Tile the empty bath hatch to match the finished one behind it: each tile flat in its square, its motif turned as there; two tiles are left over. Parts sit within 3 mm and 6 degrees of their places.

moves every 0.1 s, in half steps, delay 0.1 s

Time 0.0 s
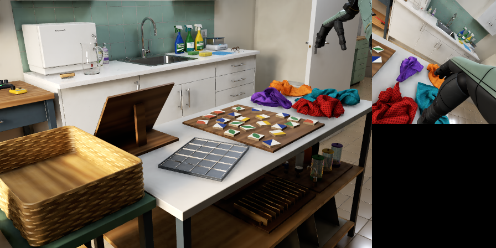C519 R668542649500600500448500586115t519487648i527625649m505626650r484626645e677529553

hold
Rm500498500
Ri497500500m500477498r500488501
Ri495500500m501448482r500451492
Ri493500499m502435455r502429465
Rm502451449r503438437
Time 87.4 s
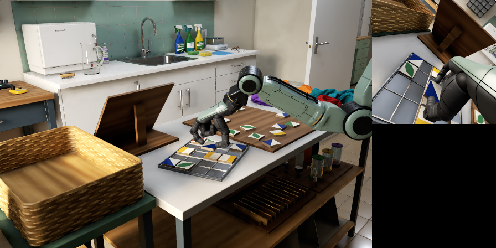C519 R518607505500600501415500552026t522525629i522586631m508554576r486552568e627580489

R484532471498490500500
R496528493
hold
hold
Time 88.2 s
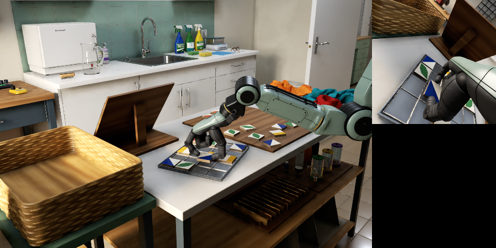C519 R515613499500600500411500546026t522525629i522586631m508554576r486552568e626580487

R502512500
R502516500
R500516500500498500500
R500512500
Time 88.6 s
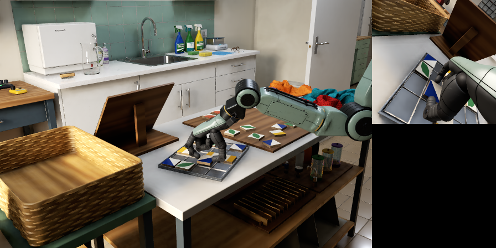C519 R515616499500600500411500546026t522525629i522586631m508554576r486552568e627580487

R500508500
R500506500
hold
hold
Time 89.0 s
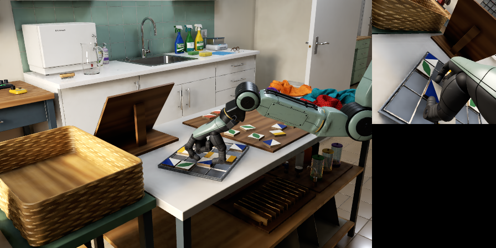C519 R515617499500600500411500546026t522525629i522586631m508554576r486552568e627580487

hold
R500502500t500502499i501495498
Rt501500500i500499500
Rt500499500i500501500
R500500498
R500494498t500498500i500502500
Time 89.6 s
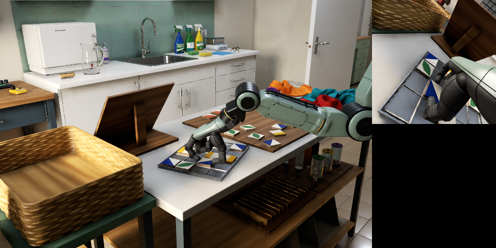C519 R515618499500600500411500546026t522525629i522586631m508554576r486552568e628580487

R500486500i500502500
R503470503t499497502i499504501m500499505r500498505
R509456510500502500500t499498501m500498509r500497508
R529454532500504500500m500498509r500497508
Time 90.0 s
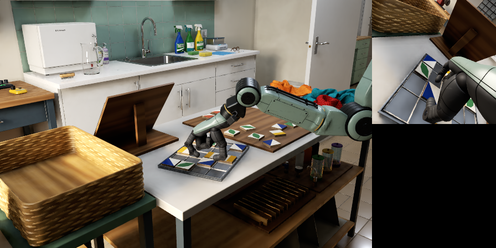C519 R515613500500600500411500546030t522522630i522589631m508553579r487550570e627580487

R554460557500506498500t500500499m500500507r500499506
R570478573500508498500m500501505r500500504
R574494578500508500500r500500503
R576500580500508500500m500500502
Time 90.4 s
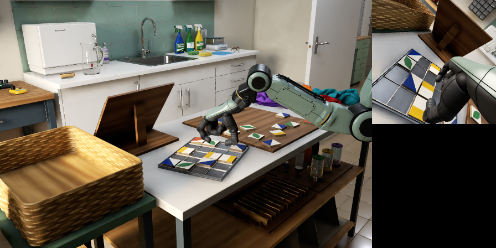C519 R528606513500600500414500550031t522521630i521591632m508553588r487549578e633582490

R575500578500508498500
R575502578501508498500
R574502580501508498500
R574500580501508498500
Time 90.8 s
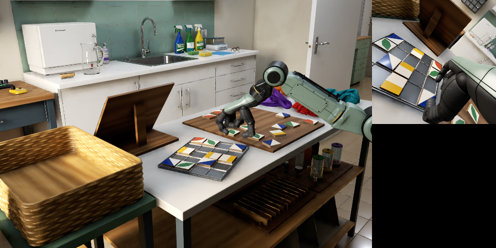C519 R544606530499600500417500555031t522521630i521591632m508552589r487548579e645584491

R574500578502508500500
R571506575502508500500
R564512566500508498500
R544520544500506498500
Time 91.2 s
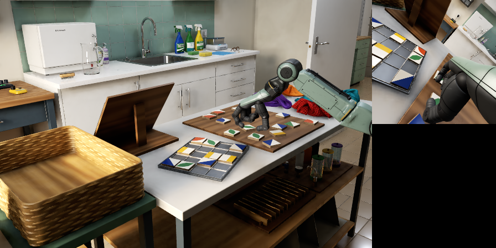C519 R561607547499600500420500560031t522521630i521591632m508552589r487548579e653585490

R520526524
R506520509
hold
hold
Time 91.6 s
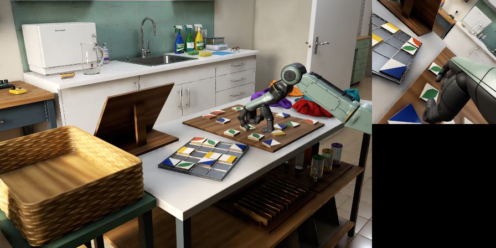C519 R565611552500600499421500561031t522521630i521591632m508552589r487548579e655585489

hold
R500510500
R500520498
R500522498
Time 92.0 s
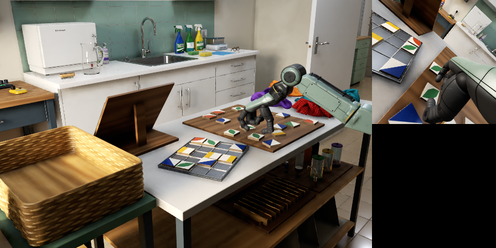C519 R565612552500600500421500561031t522521630i521591632m508552589r487548579e656585489

R502522500
R502516500
R500510500
R500506500
